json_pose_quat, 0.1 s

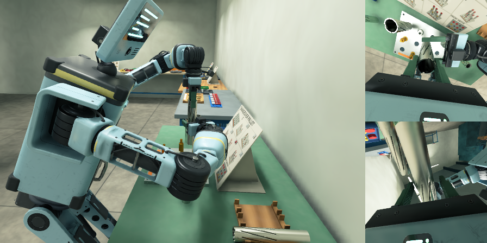R 436 119 230, -26 97 0, -97 -26 0, 65. L 436 116 313, -1 1 -100, 3 -100 -1, 40. Base. Camera 277 -885 542, 11 95 -29, 99 -11 2
{"right": {"position": [0.436, 0.119, 0.230], "rotation": [0.432, -0.560, 0.429, 0.562], "gripper": 0.065}, "left": {"position": [0.436, 0.116, 0.313], "rotation": [0.006, -1.000, -0.015, 0.002], "gripper": 0.040}, "base": [0.000, 0.000, 0.000]}

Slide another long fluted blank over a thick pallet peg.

{"right": {"position": [0.440, 0.105, 0.229]}, "left": {"position": [0.436, 0.116, 0.316], "rotation": [0.006, -1.000, -0.015, 0.001], "gripper": 0.030}}
